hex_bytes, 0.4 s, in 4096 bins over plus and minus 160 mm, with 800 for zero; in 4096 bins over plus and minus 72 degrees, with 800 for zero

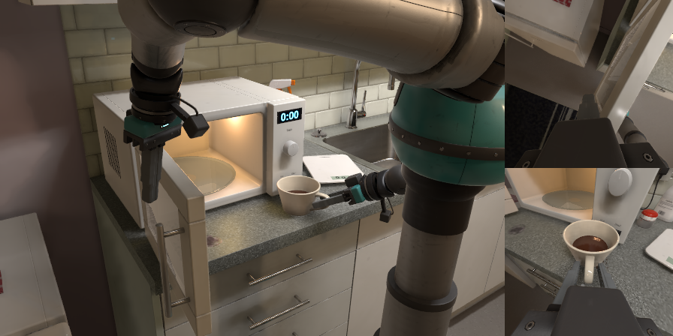R 181 526 985, -71 51 49, 58 2 81, 34. L -164 301 593, -17 98 11, 52 0 86, 0. Camera 573, 0 40 92, 100 0 0

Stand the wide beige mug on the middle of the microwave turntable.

7FF7FC85F800800800933800800800800800800FFF
